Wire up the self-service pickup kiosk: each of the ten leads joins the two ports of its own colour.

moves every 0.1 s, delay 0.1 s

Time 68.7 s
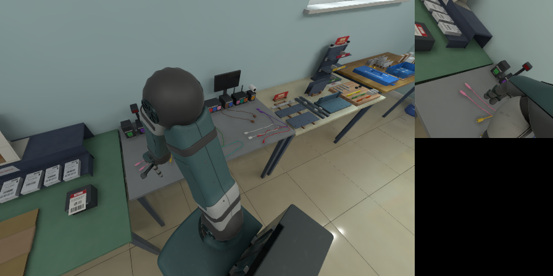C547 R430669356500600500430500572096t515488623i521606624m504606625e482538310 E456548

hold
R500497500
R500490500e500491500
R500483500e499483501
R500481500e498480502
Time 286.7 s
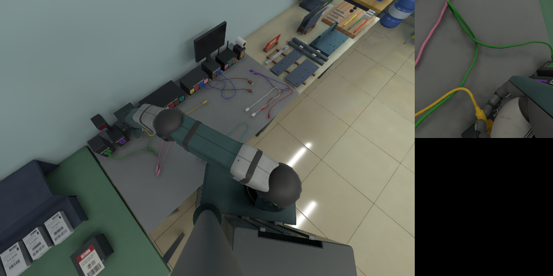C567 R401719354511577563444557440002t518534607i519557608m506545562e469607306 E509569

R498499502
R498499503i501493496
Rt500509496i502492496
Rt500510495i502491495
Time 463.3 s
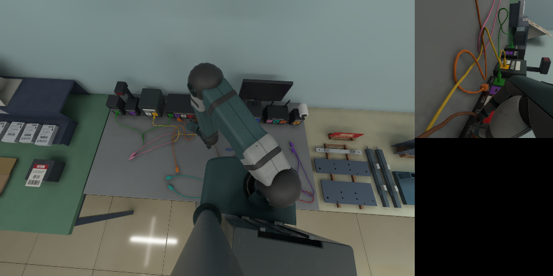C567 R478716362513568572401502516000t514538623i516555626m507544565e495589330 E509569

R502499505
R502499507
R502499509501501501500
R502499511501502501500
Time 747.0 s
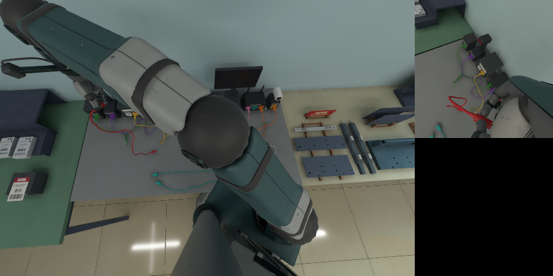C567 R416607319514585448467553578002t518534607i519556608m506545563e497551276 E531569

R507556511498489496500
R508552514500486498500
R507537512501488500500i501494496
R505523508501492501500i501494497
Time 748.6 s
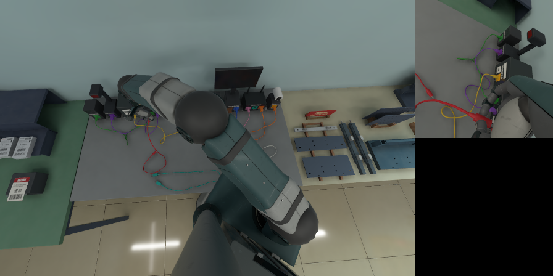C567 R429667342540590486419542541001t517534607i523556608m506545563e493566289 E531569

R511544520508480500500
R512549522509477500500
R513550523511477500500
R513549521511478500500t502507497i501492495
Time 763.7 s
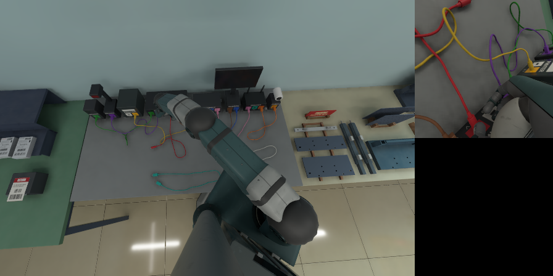C567 R437714377536583544411544489010t518530606i518565607m506544573e491607307 E531569

R496485489500498500500i500499500
R496487490
R497489492500499500500
R498493495
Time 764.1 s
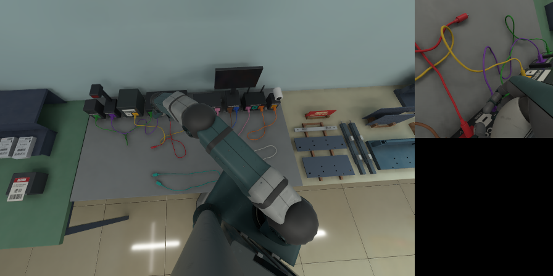C567 R435708373534583545411544487009t518530606i518564607m506543574e490599304 E531569

hold
hold
R500499500
R501499498
R501497492500499500500
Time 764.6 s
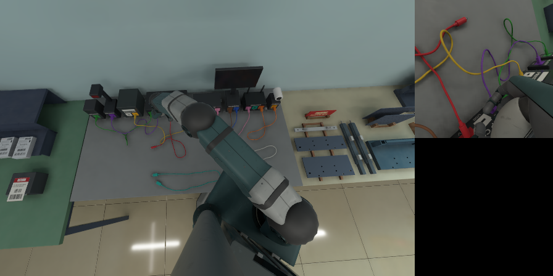C567 R434707372534583545411544486009t518530606i518564607m506543574e490597304 E531569

R501495486500498500500
R501493482500498500500
R501493482500498500500
R501496489
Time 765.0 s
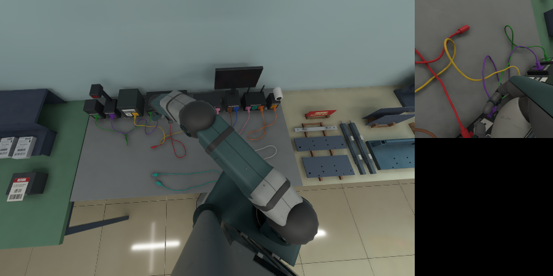C567 R435705368533583545412544485009t518530606i518564607m506543574e490592302 E531569

R501499496
hold
hold
Rt500499501i500501502
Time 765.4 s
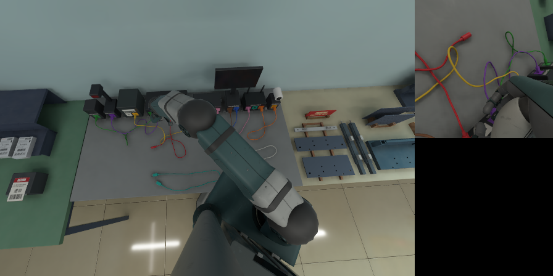C567 R435704364533583546412544484009t518530606i518564607m506543574e490589301 E531569

Rt500493509i498509511
Rt501481516i497525517
Rt500470516i498533513
Rt499471509i500526505
Rt498478501
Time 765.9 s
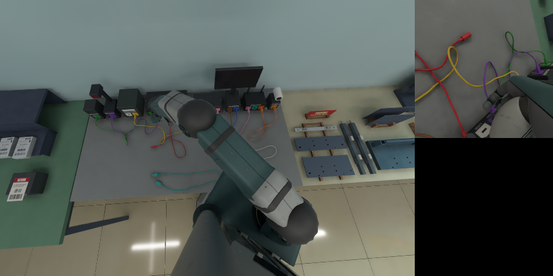C567 R435704364533583546412544484041t519511623i514590625m506543574e490589301 E531569

Rt497488498i500507498
Ri500504499
hold
hold
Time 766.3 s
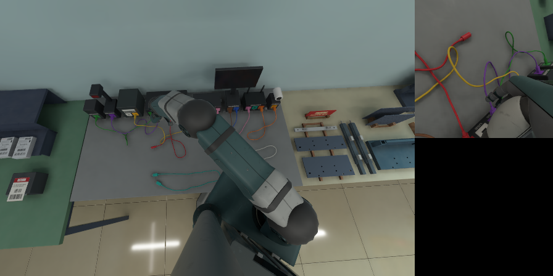C567 R435704364533583546412544484070t516489623i515604624m506543574e490589301 E531569

hold
B498500502
B491500507
B480500516
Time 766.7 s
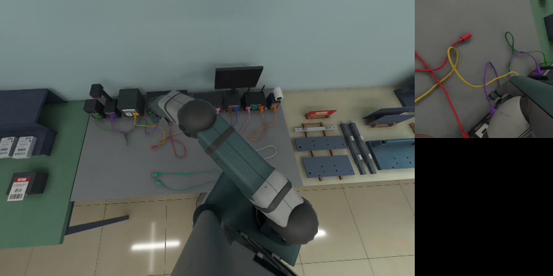C567 R435704364533583546412544484072t515488623i515606624m506543574e490589301 E531569

R499499498 B469499525
R498499497 B459499534
B451498540
B443498545
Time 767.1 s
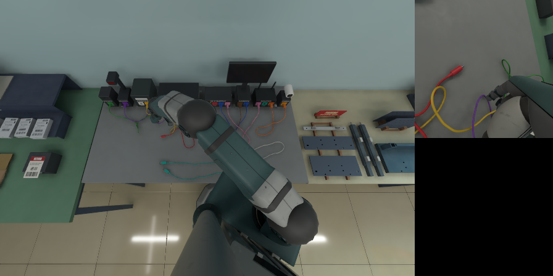C567 R435704364533583546412544484072t515488623i515606624m506543574e492589303 E531569

B437497551
R499499498 B432497554
B429496557
B428496557
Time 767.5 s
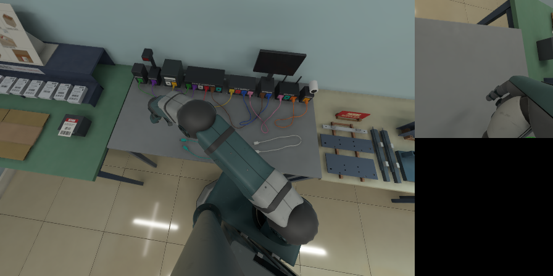C567 R435704364533583546412544484072t515488623i515606624m506543574e493589305 E531569

B429496557
B431496554
B435497551
B441497546
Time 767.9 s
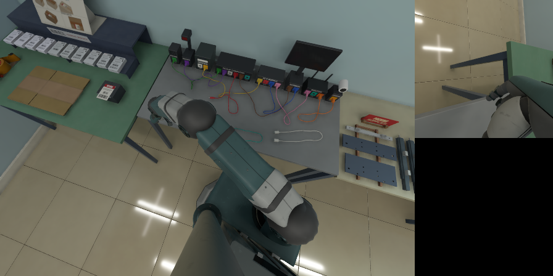C567 R435704364533583546412544484072t515488623i515606624m506543574e493589305 E531569

R502500501 B448498542
B455498536
B465499527
B475499520
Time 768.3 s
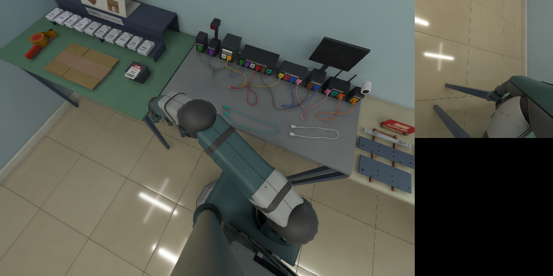C567 R435704364533583546412544484072t515488623i515606624m506543574e492589303 E531569

B486499511
R502500502 B497499506
B508499506
B518500513
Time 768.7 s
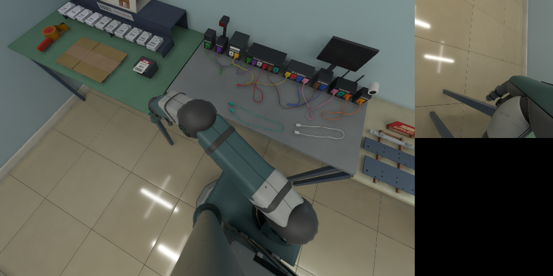C567 R435704365533582546412544484072t515488623i515606624m506543574e490589301 E531569

B528500523
R499500499 B537501531
B546501537
B554502542
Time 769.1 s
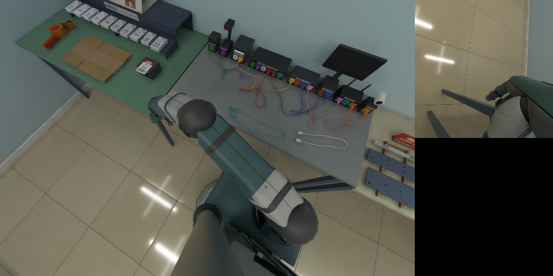C567 R435704364533583546412544484072t515488623i515606624m506543574e489589300 E531569

B560502545
B566503550
B570503552
B573504554
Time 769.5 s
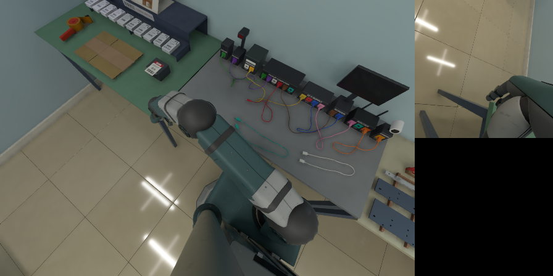C567 R435704364533583546412544484072t515488623i515606624m506543574e489589301 E531569

B573504554
B572504553
R499500499 B571504551
B567504548
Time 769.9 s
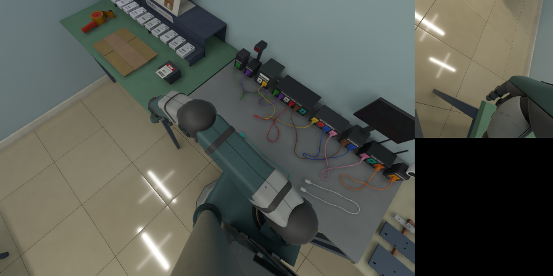C567 R435704364533583546412544484072t515488623i515606624m506543574e489589299 E531569

B562503544
R500500500 B555503538
B549502533
B540502527
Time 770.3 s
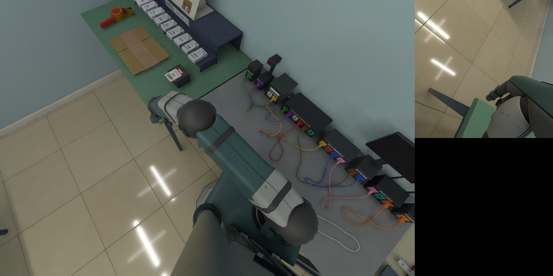C567 R434704364533583546412544484072t515488623i515606624m506543574e489589299 E531569

B531501520
B521501515
R501499500 B511501507
R501499500
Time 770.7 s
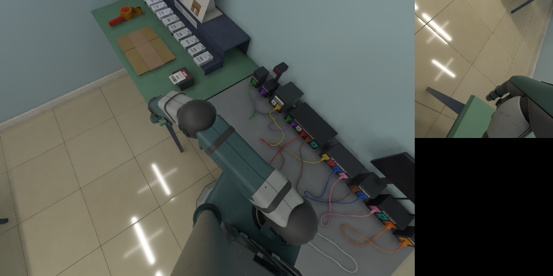C567 R435704364533583546412544484072t515488623i515606624m506543574e489589300 E531569

hold
hold
hold
hold
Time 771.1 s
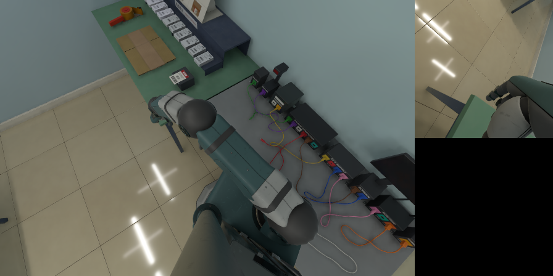C567 R435704364533583546412544484072t515488623i515606624m506543574e490589301 E531569

B500500500
hold
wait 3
E492500
E470500
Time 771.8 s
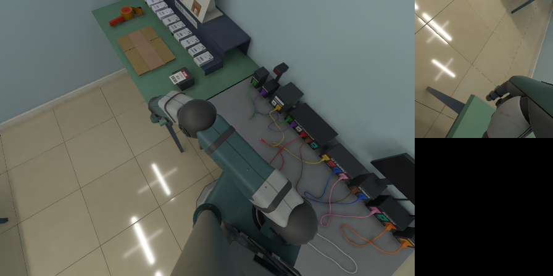C567 R435704364533583546412544484072t515488623i515606624m506543574e489589301 E531569

E438500
E404500
E374500
E354500
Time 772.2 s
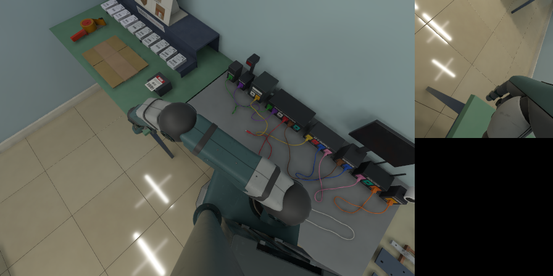C567 R405704345520583553419544462072t515488623i515606624m506543574e474589297 E517569

E346500
E350500
E366500
E393500
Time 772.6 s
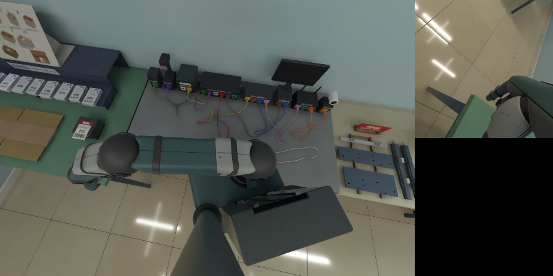C567 R364704283490583555451544425072t515488623i515606624m506543574e447589278 E485569

E428500
hold
hold
hold
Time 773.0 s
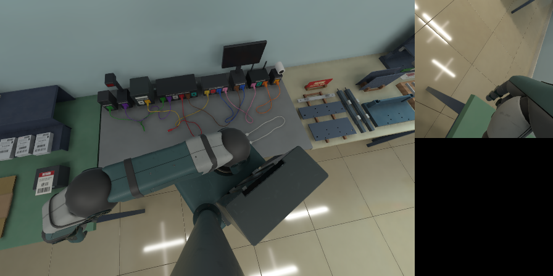C567 R357704230470583548482544412072t515488623i515606624m506543574e436589257 E463569

hold
hold
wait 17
R509498513498506500500t500504501i500495501
R517496528496513500500t500516501i500483502
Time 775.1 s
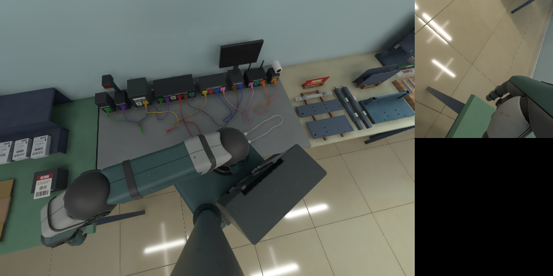C567 R358704229469583547483544412071t515488623i515605624m506543574e436589257 E462569

R523494539494518501500i500484501
R526494543493520501500t500512500i500487500
R528494546493522500500t500511500i500488500
R529494548492523500500t500514500i500487500
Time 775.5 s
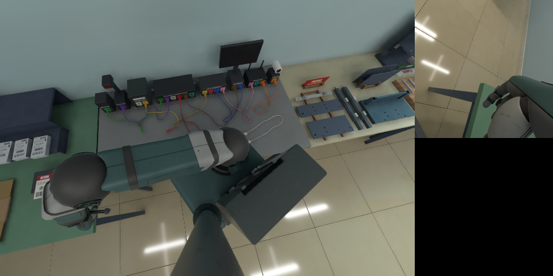C567 R368702244480587546460536416045t515505624i515587625m506543574e438578263 E462569

R530495550492524500500t500513500i500488500
R530495551492525501500t500511500i500488500
R530496552491526501500t500509500i500495500
R530497552491527501500t500509500i500495500
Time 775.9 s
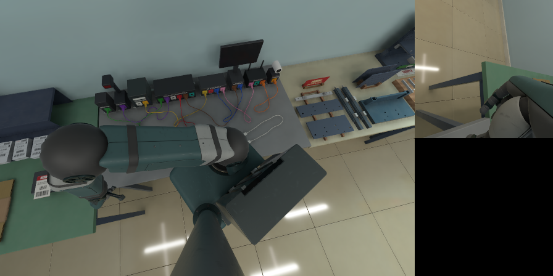C567 R379700261493591541436527428025t515519624i515573625m506543574e441567273 E462569

R530498552491527502500t500499500i500497500
R529498551492526502500t501503499i501491499m500500499
R528499549492525502500t500502500i500498500m500501500
R525499544493523502500t500508499i500495499m500500499
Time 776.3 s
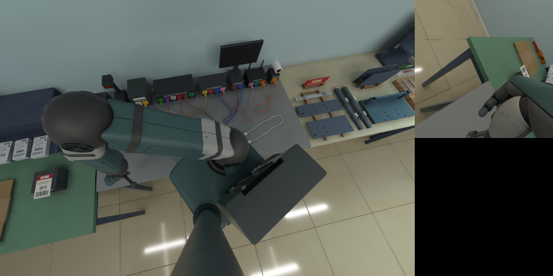C567 R393699283505596527410516458015t515524624i516565625m506543574e444560284 E462569

R516500529496515501500t500501500i499500500m500500501
R507500515498507500500t499500500i500502500
R509500517498508501500t500498501
R517500528496515502500
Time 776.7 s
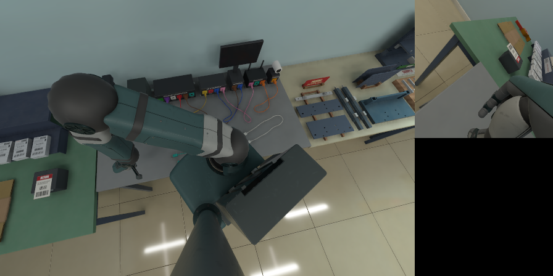C567 R400699293508598520404513476012t515527624i515565625m506543574e445558292 E462569

R524500539494522503500
R527501544492526504500
R528503545492527504500
R529504546493527504500
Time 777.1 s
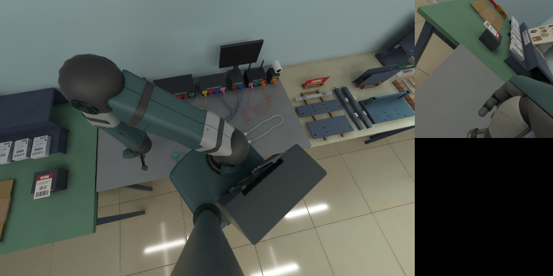C567 R409700308507599508400507507014t515527625i516567625m506543574e446558301 E462569

R529504546493527505500
R529505545493527506500
R529506544494527506500
R528506542494526506500
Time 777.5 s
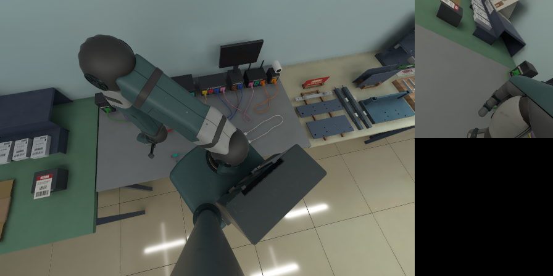C567 R419701322502600497408503539014t515527625i516567625m506543574e449560315 E462569

R524506536495522505500
R518505527497516503500
R511503517498510502500
R508502512499507502500
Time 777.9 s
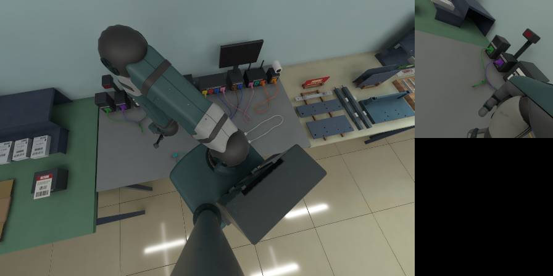C567 R428704337492599490426501567014t515527625i516567625m506543574e452563327 E462569

R514505520498513503500
R523509532496520505500
R527511539496525507500
R527513537496524507500
